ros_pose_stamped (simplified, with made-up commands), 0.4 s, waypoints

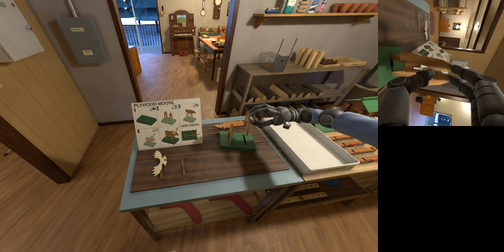R 775 -244 247, -4 99 -13, -5 13 99, 35, tips 0 -26 176, 15 32 178, -15 32 178. Base. Head 9 41. Camera 139 4 699, 74 12 -66, 16 -99 -1
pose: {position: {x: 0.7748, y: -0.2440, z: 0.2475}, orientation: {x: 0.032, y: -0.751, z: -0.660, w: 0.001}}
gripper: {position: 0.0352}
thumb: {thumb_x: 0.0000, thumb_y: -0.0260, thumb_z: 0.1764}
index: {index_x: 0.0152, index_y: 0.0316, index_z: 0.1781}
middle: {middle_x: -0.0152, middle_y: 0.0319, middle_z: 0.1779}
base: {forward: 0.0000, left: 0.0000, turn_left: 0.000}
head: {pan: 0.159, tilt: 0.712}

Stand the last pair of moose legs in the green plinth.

pose: {position: {x: 0.7996, y: -0.2806, z: 0.1732}, orientation: {x: 0.015, y: -0.705, z: -0.709, w: 0.007}}
gripper: {position: 0.0205}
thumb: {thumb_x: 0.0000, thumb_y: -0.0011, thumb_z: 0.1664}
index: {index_x: 0.0152, index_y: 0.0108, index_z: 0.1720}
middle: {middle_x: -0.0152, middle_y: 0.0121, middle_z: 0.1719}
head: {pan: 0.157, tilt: 0.713}
